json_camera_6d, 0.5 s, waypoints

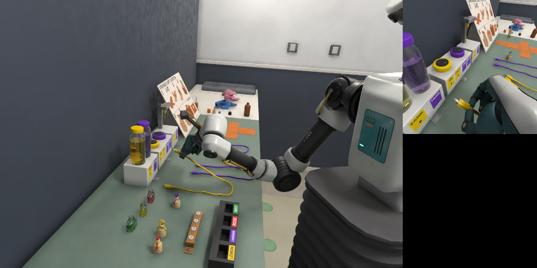R -77 83 1060, -57 76 31, 4 -35 94, 0, tips 18 37 105, 19 54 107, 7 45 63, -10 43 56, -22 42 51. Base. Camera 573, 5 -93 -37
{"arm": {"position": [-0.077, 0.083, 1.060], "rotation": [-0.820, -0.546, -0.172, 0.039, -0.353, 0.935], "gripper": 0.000, "thumb": [0.018, 0.037, 0.105], "index": [0.019, 0.054, 0.107], "middle": [0.007, 0.045, 0.063], "ring": [-0.010, 0.043, 0.056], "little": [-0.022, 0.042, 0.051]}, "base": [0.000, 0.000, 0.000]}

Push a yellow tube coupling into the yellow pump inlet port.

{"arm": {"position": [-0.052, -0.011, 1.043], "rotation": [-0.696, -0.651, -0.302, -0.085, -0.343, 0.935], "gripper": 0.000, "thumb": [0.019, 0.047, 0.100], "index": [0.021, 0.045, 0.101], "middle": [0.006, 0.045, 0.063], "ring": [-0.010, 0.043, 0.056], "little": [-0.021, 0.042, 0.051]}, "base": [0.000, 0.000, 0.000]}
